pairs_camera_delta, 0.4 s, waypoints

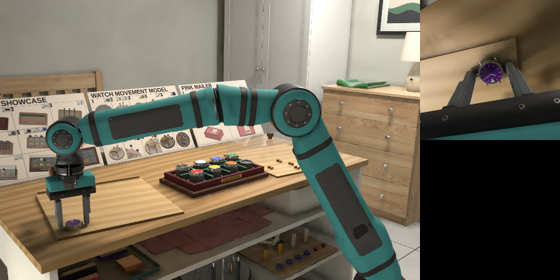R -346 205 1095, -1 97 24, -87 11 -49, 54. Base. Camera 485, 1 -97 -23

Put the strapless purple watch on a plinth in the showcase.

position x=+0 y=+0 z=+0 rotation rx=-0.2 ry=-0.3 rz=+0.0 grip=-14 | base forward=+0 left=+0 turn_left=+0.0
